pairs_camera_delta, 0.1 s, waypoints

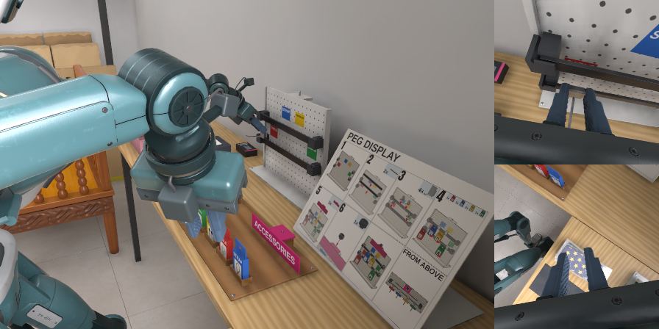R -50 79 494, 10 68 73, 96 12 -25, 22. L 44 -120 1307, 62 55 56, 44 35 -83, 21. Base. Camera 574, 0 -92 -39

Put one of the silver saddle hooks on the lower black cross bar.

R: position x=+1 y=+0 z=+1 | L: position x=+9 y=+4 z=+7 rotation rx=+0.0 ry=+0.1 rz=+0.0 grip=-21 | base forward=+0 left=+0 turn_left=+0.0
